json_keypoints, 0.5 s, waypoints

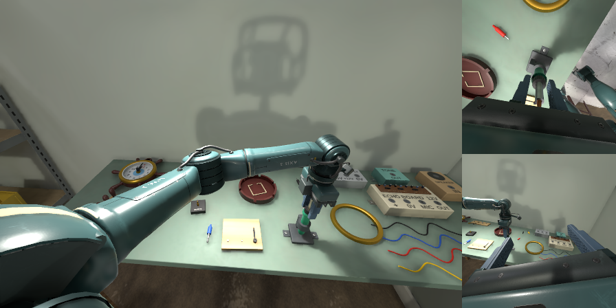R 323 -340 378, 87 48 -7, 47 -80 37, 110. L 532 4 131, 0 0 -100, -85 -53 0, 35. Base. Head 28 34. Camera 108 42 566, 73 39 -55, 47 -88 0
{"right": {"points": [217.8, -397.2, 386.7, 292.3, -287.6, 354.0, 353.2, -391.7, 402.5]}, "left": {"points": [532.8, 3.7, 251.3, 509.1, -10.7, 131.4, 555.4, 18.2, 131.2]}, "base": [0.0, 0.0, 0.000], "head": [0.492, 0.586]}

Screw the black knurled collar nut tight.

{"right": {"points": [217.9, -397.1, 386.6, 292.4, -287.6, 353.9, 353.3, -391.7, 402.4]}, "left": {"points": [532.7, 2.5, 251.3, 533.9, -24.4, 131.3, 531.2, 30.0, 131.4]}, "base": [-0.1, 0.0, 0.000]}
